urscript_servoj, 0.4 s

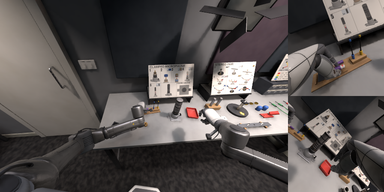R joints 12 73 -47 128 -15 -48 76, 563 -329 182, 48 -8 -88, 86 23 45, 7, tips 16 34 135, 17 66 135, 6 47 81, -11 44 72. L joints 35 24 -58 88 -4 -61 92, 703 53 47, 24 -25 -94, -95 -24 -18, 4, tips 16 -33 134, 17 -59 136, 7 -48 70, -11 -46 62. Torso joints 801. Base. Camera 139 6 708, 75 8 -66, 11 -99 0
servoj([0.2072, 1.2693, -0.8254, 2.2351, -0.2701, -0.8440, 1.3303]) # right
rq_move(238) # right
set_thumb([0.016, 0.034, 0.135]) # right
set_index([0.017, 0.066, 0.135]) # right
set_middle([0.006, 0.047, 0.081]) # right
set_ring([-0.011, 0.044, 0.072]) # right
servoj([0.6169, 0.4215, -1.0103, 1.5430, -0.0630, -1.0725, 1.5970]) # left
rq_move(245) # left
set_thumb([0.016, -0.033, 0.134]) # left
set_index([0.017, -0.059, 0.136]) # left
set_middle([0.007, -0.048, 0.070]) # left
set_ring([-0.011, -0.046, 0.062]) # left
set_torso([0.801])
set_base([0.000, 0.000, 0.0000])

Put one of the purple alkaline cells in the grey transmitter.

servoj([0.2068, 1.2705, -0.8247, 2.2353, -0.2695, -0.8433, 1.3307]) # right
rq_move(237) # right
set_index([0.016, 0.067, 0.135]) # right
set_middle([0.006, 0.047, 0.080]) # right
set_ring([-0.011, 0.044, 0.071]) # right
servoj([0.6728, 0.6375, -1.0623, 1.6879, 0.2523, -0.8774, 1.3654]) # left
rq_move(255) # left
set_thumb([0.017, -0.044, 0.131]) # left
set_index([0.019, -0.049, 0.132]) # left
set_middle([0.007, -0.048, 0.071]) # left
set_ring([-0.011, -0.045, 0.062]) # left
set_base([0.000, 0.000, 0.0001])
